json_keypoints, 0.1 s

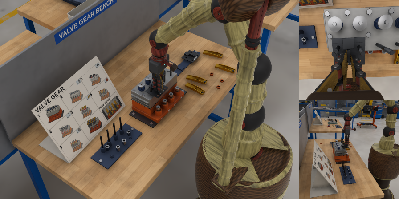R 485 20 183, 0 0 -100, 16 -99 0, 7. Base. Camera -424 941 1451, 50 -47 -72, -70 -71 -2
{"arm": {"points": [485.0, 20.3, 303.2, 482.8, 33.7, 183.1, 487.2, 6.6, 183.2]}, "base": [0.0, 0.0, 0.000]}

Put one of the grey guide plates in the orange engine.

{"arm": {"points": [483.5, 20.9, 289.8, 482.4, 30.7, 169.8, 485.6, 11.0, 169.8]}, "base": [0.2, -0.2, 0.000]}
